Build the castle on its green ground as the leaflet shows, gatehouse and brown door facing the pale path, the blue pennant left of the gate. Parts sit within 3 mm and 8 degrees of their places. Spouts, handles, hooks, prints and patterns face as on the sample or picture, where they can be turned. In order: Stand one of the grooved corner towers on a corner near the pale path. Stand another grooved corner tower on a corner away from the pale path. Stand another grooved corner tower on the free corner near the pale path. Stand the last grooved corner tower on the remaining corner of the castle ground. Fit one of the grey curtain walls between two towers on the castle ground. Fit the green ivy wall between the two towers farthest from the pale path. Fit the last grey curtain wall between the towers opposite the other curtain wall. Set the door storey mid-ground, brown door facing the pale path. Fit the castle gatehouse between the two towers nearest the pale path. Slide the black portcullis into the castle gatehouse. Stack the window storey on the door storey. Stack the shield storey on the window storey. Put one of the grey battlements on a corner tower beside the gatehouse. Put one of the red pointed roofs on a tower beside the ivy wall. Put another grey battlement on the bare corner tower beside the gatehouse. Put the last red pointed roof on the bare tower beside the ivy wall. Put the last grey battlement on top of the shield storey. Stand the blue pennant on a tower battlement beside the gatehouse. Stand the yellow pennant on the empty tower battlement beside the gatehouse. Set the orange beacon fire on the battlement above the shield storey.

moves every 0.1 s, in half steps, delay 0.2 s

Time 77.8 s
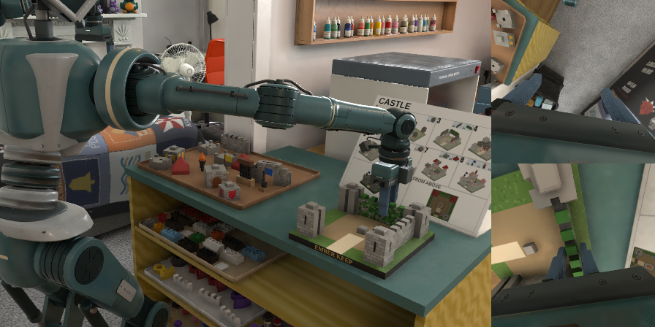C519 R585621508500600500569500572024e516552483 L375560652500600500407500537110e311516616

R500494500
R500482500
R498462503
R495442506500498500503
R482436524498494499500
R465440549497486498500
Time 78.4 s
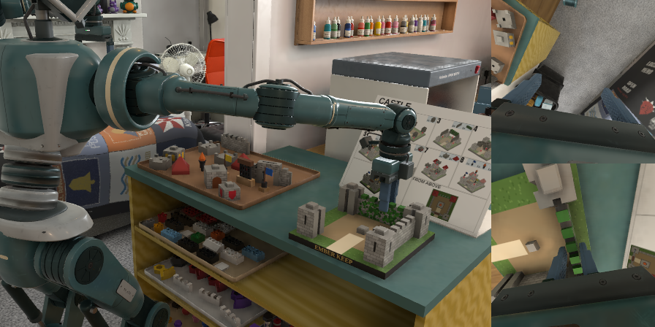C519 R585616508500600500569500572024e515552482 L375560652500600500407500537110e311516616

R450454570498480496500
R442472581496476495500
R436486589496474495500
R433496593496474495500
R433500593496474495500
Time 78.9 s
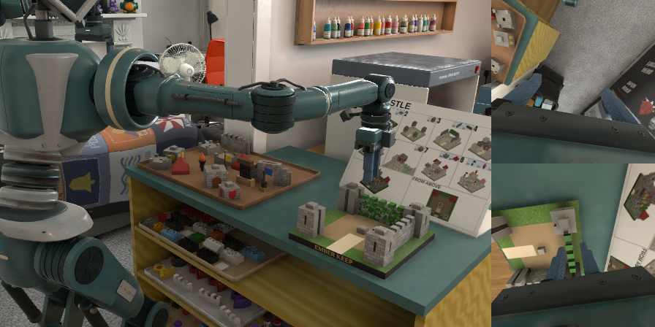C519 R574604524504600497556500583027e514552478 L375560652500600500407500537110e311516616

R433502593497474493500
R435504591497474493500
R435504591499474494500
R436502592499474494500
R435502591499474494500
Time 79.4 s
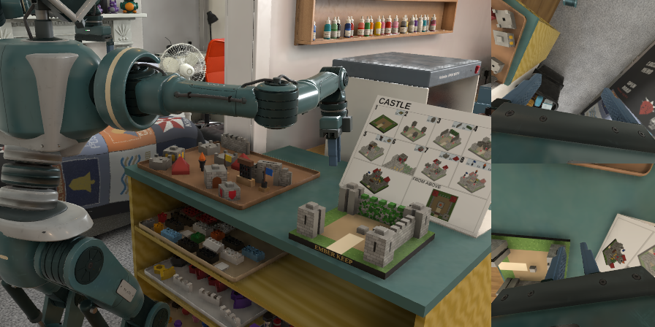C519 R556604548511599496535500594027e516551485 L375560652500600500407500537110e311516616

R433504593499472494500e514484559 Le500500500
R436504592500474493500
R436500592500474493500
R435504591500474493500
R436504592500474493500
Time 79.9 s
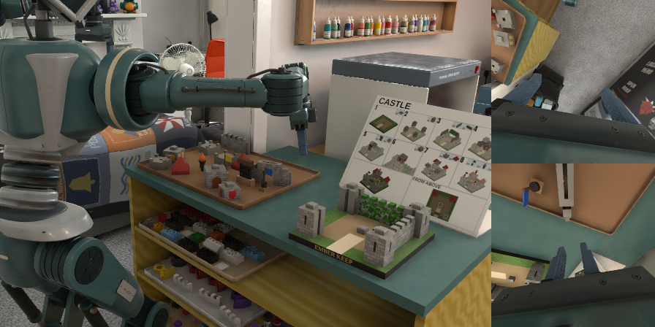C519 R539605573518598499511499599027e520547502 L375560652500600500407500537110e311516616

R435502594500474493500
R433502593500474493500e491488587
R435502591503474492500e486488584
R436502592503474492500e481492585
R436502592502474494500e475496586
